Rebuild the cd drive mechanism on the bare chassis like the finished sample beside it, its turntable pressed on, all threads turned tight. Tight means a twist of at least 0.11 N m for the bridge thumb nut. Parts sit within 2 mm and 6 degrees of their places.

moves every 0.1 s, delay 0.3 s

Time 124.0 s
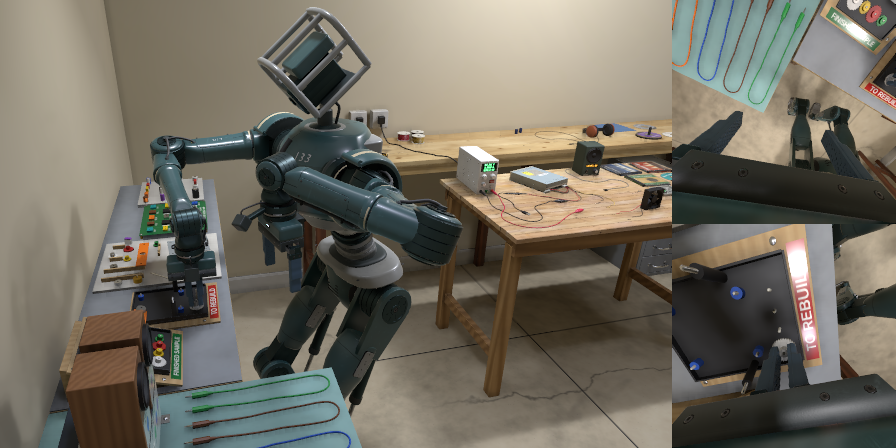C524 R415682531501600501597499525011e388607598 L473633482500600500451500587110e539596450

R500504500
hold
hold
hold
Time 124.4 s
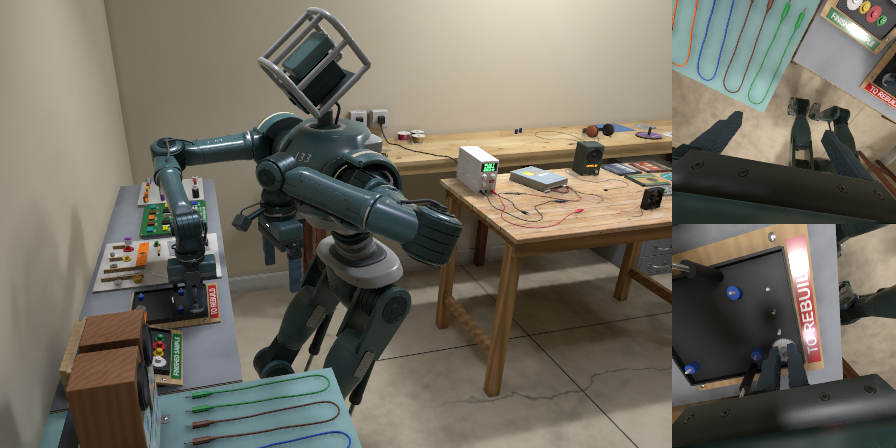C524 R415684531501600500597499525011e388608598 L473633482500600500451500587110e539596450

R500500501500500500507
hold
hold
hold
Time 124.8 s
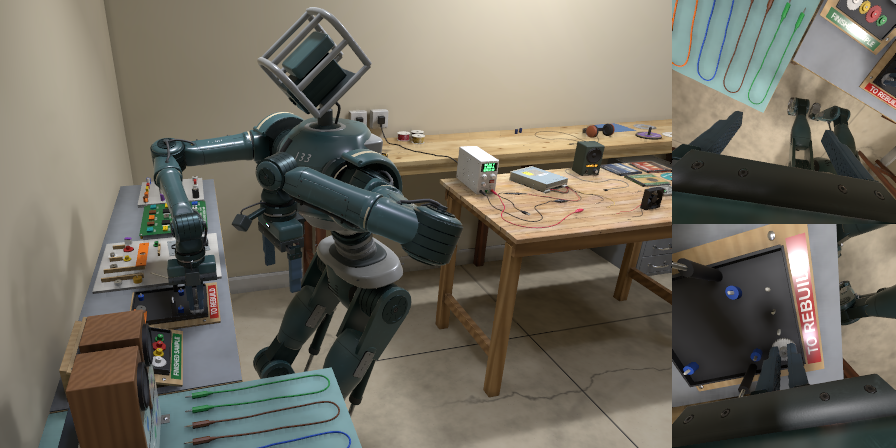C524 R415684531501600500597499525011e388608598 L473633482500600500451500587110e539596450

R500499500
R499492500
R496484503500499500500
R486478513500494500500
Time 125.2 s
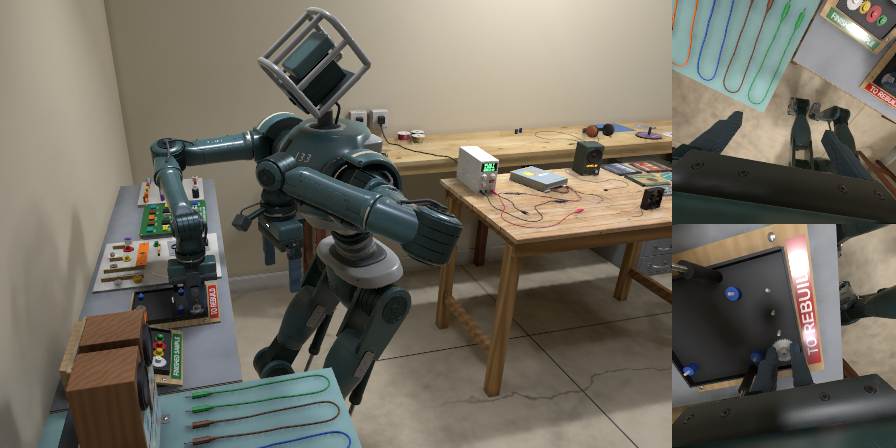C524 R415684531501600500597499525018e388608598 L473633482500600500451500587110e539596450

R475476524500489500504
R467476533500486500500
R463478537500483500500
R461484539500482500500
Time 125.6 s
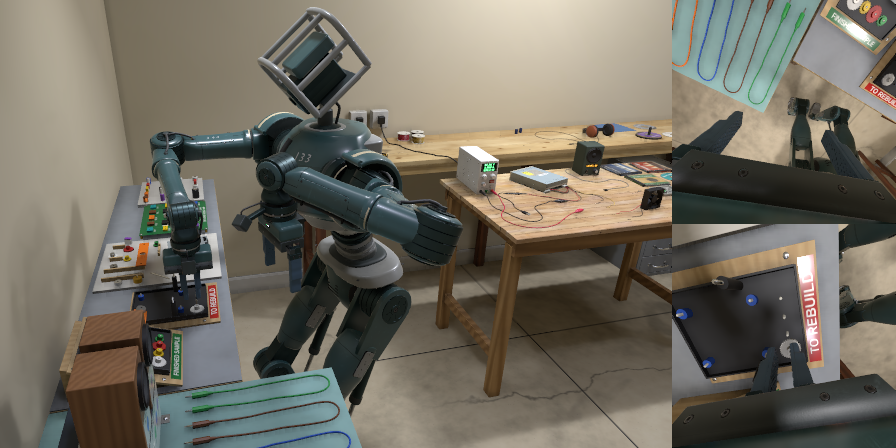C524 R411677535500600500595500531018e386605602 L473633482500600500451500587110e539596450

R459491540501482500500e500492546
R458500542501481500500 Le500499500
R458506541500481500500
R458510541500481500500
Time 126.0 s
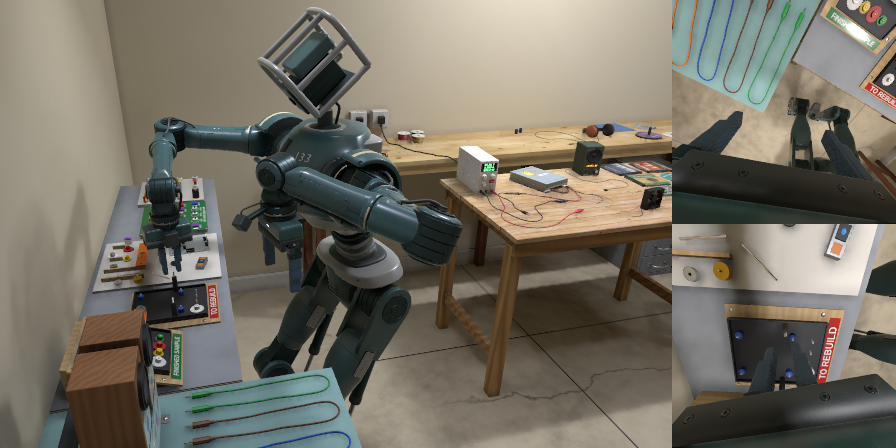C524 R395669552500600500585500553022e384600622 L473633482500600500451500587110e539596450

R459511542501481500500
R458510542501481500500
R458510542500480500500
R459510541500481500500
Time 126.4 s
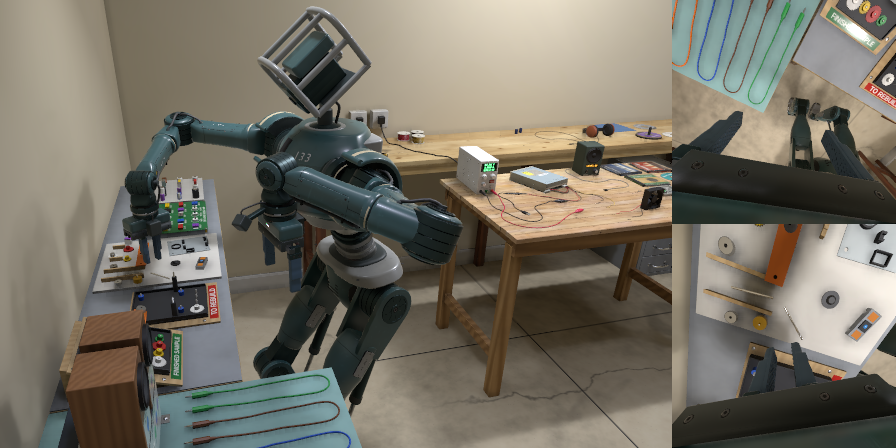C524 R376671570501600500566500575022e385600641 L473633482500600500451500587110e539595450

R461510539501482501500
R467509533500484501500
R475510526500487500500
R484510516500492500500
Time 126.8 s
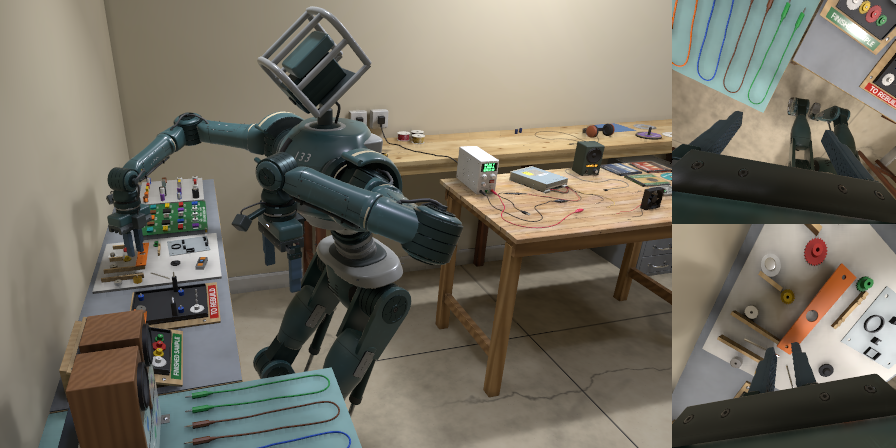C524 R358676588501600500543500590022e389603653 L473633482500600500451500587110e539595450

R493510507
R498507502
hold
R500501499
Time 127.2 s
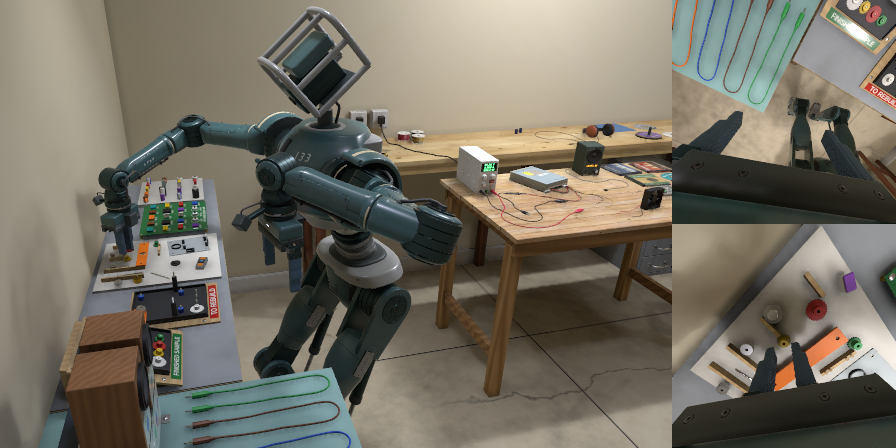C524 R349680598501600499528500596022e391606657 L473633482500600500451500587110e539595450

hold
hold
hold
hold
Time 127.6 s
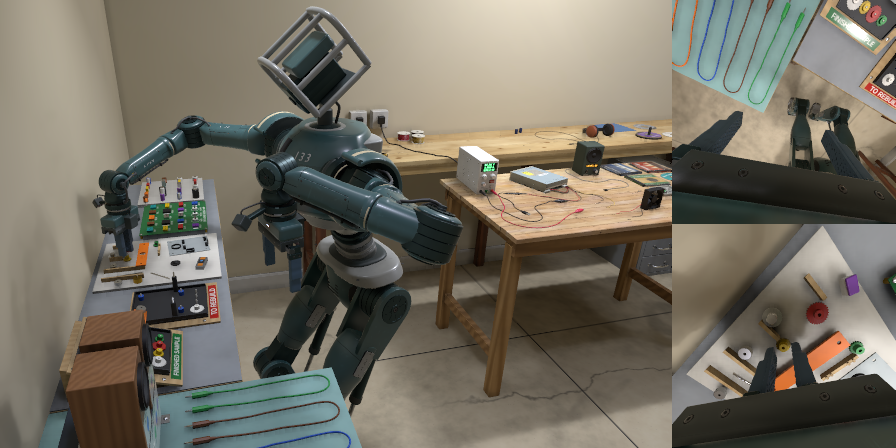C524 R348682598501600499528500596022e391606656 L473633482500600500451500587110e539595450

R500504500
R500507500
R500509500
R500508500
R500505500
hold
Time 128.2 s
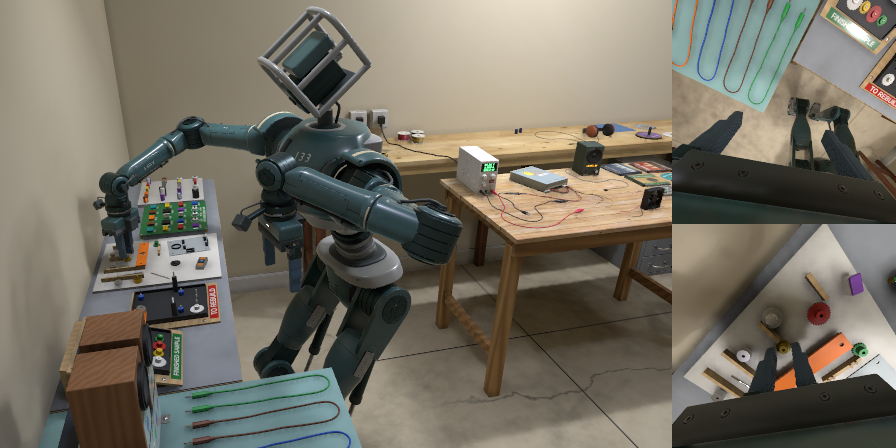C524 R348684598501600499528500596022e391607656 L473633482500600500451500587110e539595450

hold
R500500500500499500487
hold
hold
hold
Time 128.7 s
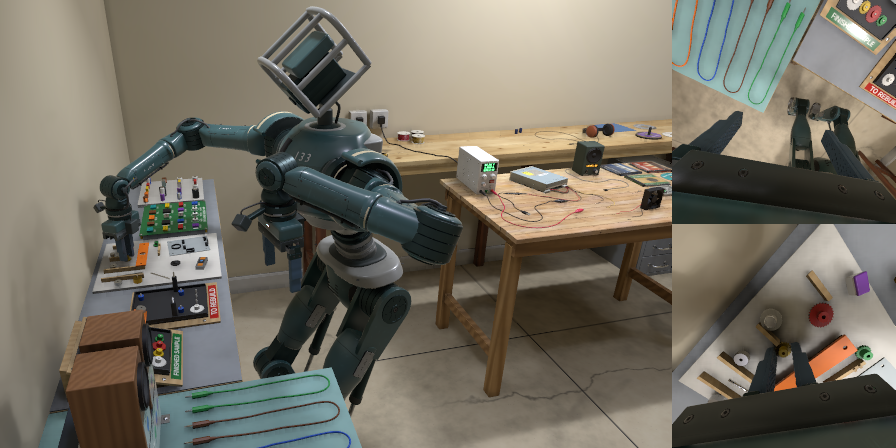C524 R348685598501600499528500596022e390608656 L473633482500600500451500587110e539595450

hold
R500500500500501500497
hold
hold
R500491499
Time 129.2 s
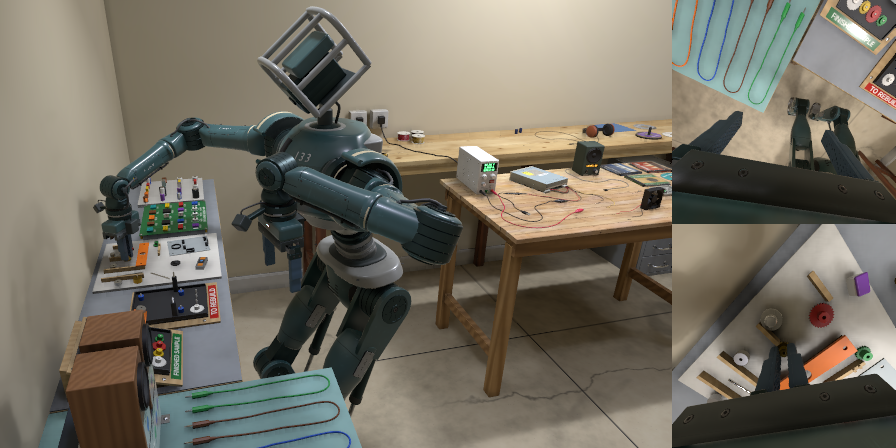C524 R349685598501600499527500596011e390608656 L473633482500600500451500587110e539595450

R503481497500501500500e500490502
R514479487500506500500
R526482476500512500500
R537485465500517500500
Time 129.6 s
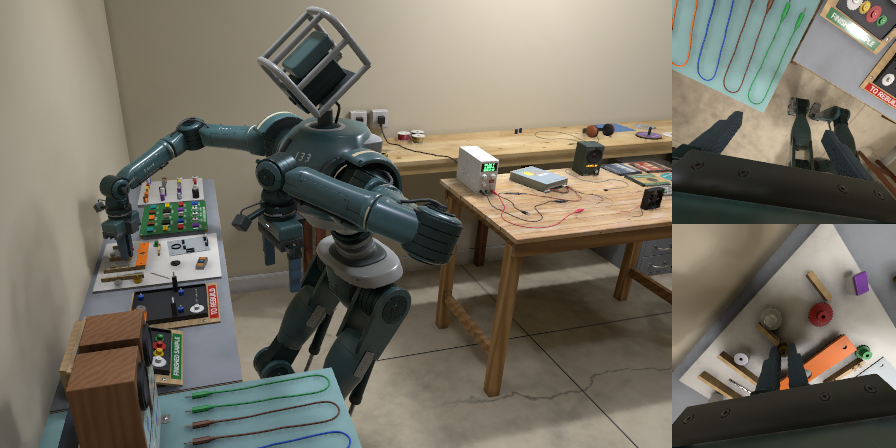C524 R349684598501600500528500596011e390607656 L473633482500600500451500587110e539595450

R544486459500520500500
R547487457500522500500e491492475
R547487456500523499500e491489472
R547487456500522499500
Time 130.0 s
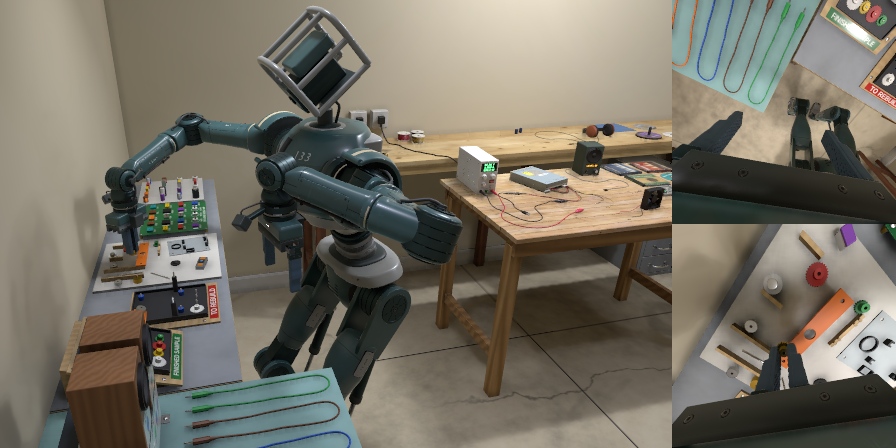C524 R359676588501600500543500590011e390604654 L473633482500600500451500587110e539595450

R547487457500522500500
R548488456500523500500
R548493457500523499500
R546506458500522499500
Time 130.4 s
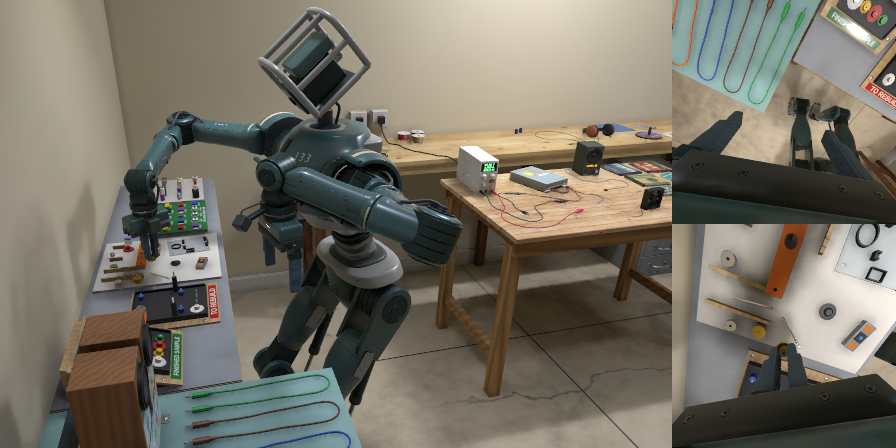C524 R379670569501600500570499572011e386600642 L473633482500600500451500587110e539596450

R543518460499520500500e501507450
R537524466499517500500e504510454
R529523473499514500500e505512464
R518519484500509500500e504511478
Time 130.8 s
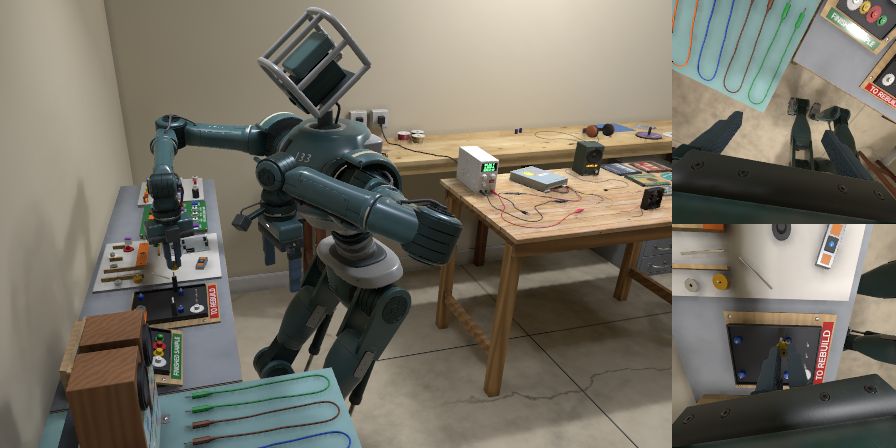C524 R400668550501600501589499545011e384599622 L473633482500600500451500587110e539595450

R508515493500504500500e502509489
R502508497e501503496
hold
R500501500
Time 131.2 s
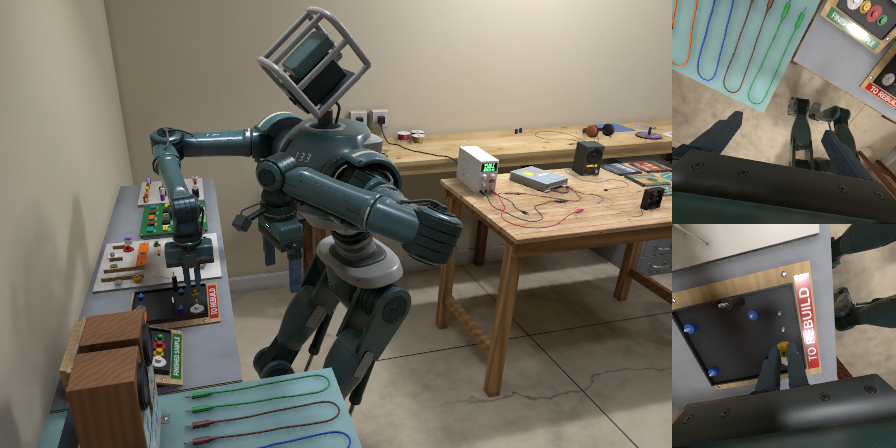C524 R413678538501600501597499526011e385604605 L473633482500600500451500587110e539596450

hold
hold
hold
hold
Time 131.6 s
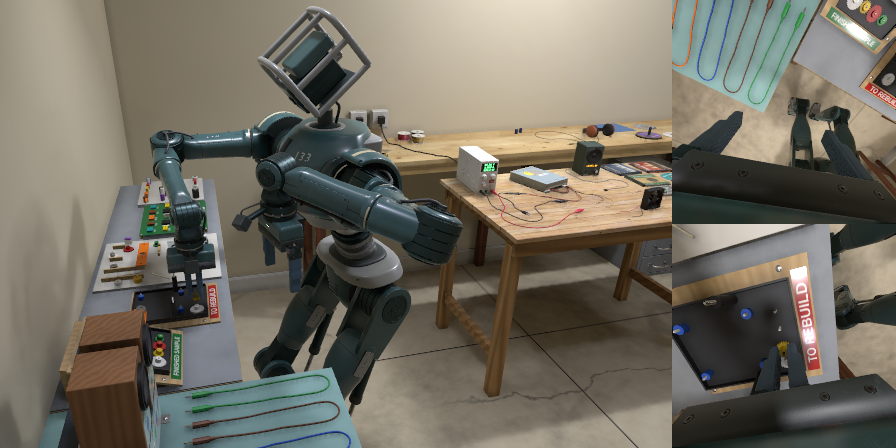C524 R413680538501600501597499525011e386604604 L473633482500600500451500587110e539595450

hold
R500501501
R500503501
R500504500
R500504500
R500505500
R500505500
R500505500
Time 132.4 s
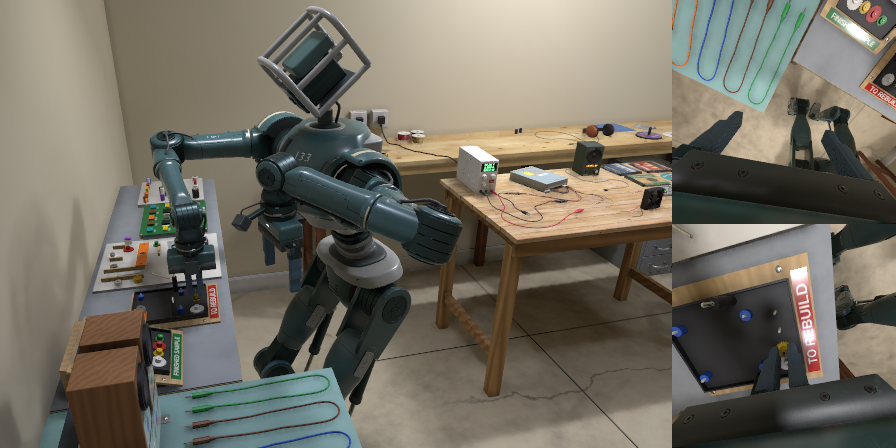C524 R413681538501600501597499525011e386605604 L473633482500600500451500587110e539595450

R500505500
R500505500
R500503500
hold
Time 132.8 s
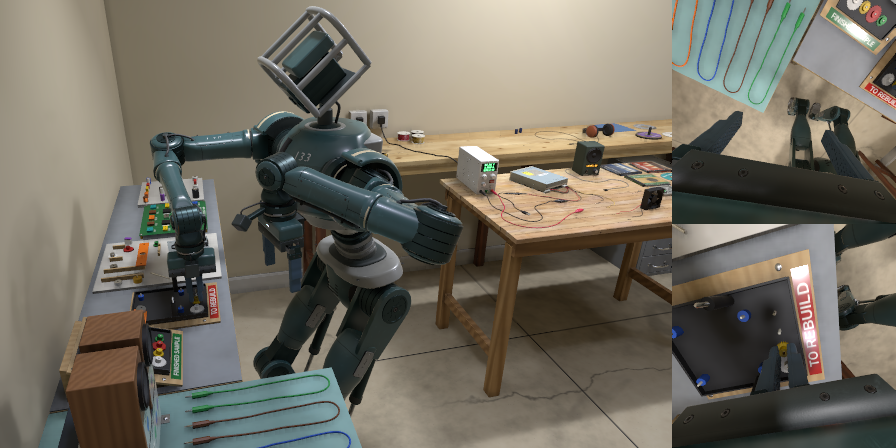C524 R413683538501600500597499525011e386606604 L473633482500600500451500587110e539595450

hold
R500500500500500500507
hold
hold
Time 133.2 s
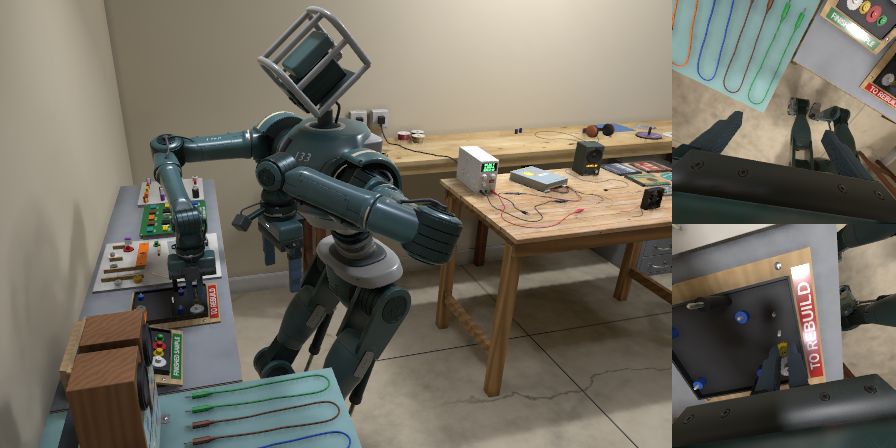C524 R413684538501600501597499525011e386607604 L473633482500600500451500587110e539595450

hold
R500495501
R498486502
R491477510
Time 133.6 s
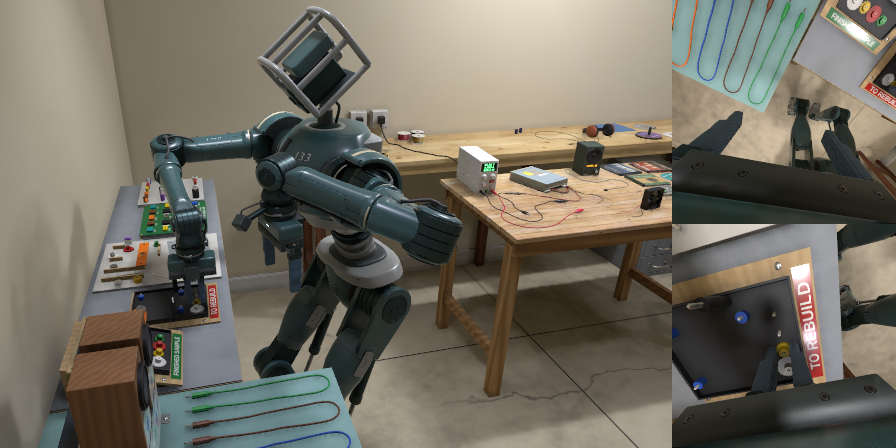C524 R413684538501600501597499525018e386607604 L473633482500600500451500587110e539595450

R480470522
R469470533500499499504
R463475539
R461485543500499500500
